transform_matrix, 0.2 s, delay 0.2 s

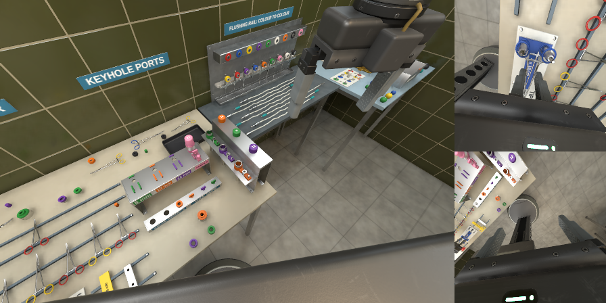R 328 -205 522, 0 0 -100, 0 -100 0, 110. L 87 532 72, 0 0 -100, 88 47 -1, 20. Base. Camera 124 -11 699, 61 -9 -79, -14 -99 0
right matrix: 1.000 0.000 0.002 0.328 0.000 -1.000 0.003 -0.205 0.002 -0.003 -1.000 0.522; gripper: 0.110
left matrix: -0.470 0.883 -0.005 0.087 0.883 0.470 -0.002 0.532 0.001 -0.005 -1.000 0.072; gripper: 0.020
base: 0.000 0.000 0.000

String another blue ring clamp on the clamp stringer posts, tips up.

left matrix: -0.470 0.883 -0.003 0.087 0.883 0.470 -0.001 0.532 0.001 -0.004 -1.000 0.030; gripper: 0.016
